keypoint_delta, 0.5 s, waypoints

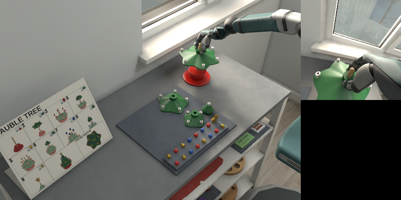R 241 1014 1441, -33 94 -10, -31 -1 95, 27, tips 15 25 124, 24 67 125, 7 68 125. Camera 1195, 0 68 73, 100 0 0

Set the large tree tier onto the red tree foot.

R501568500495500513504500487t502520494i499489496m499491497
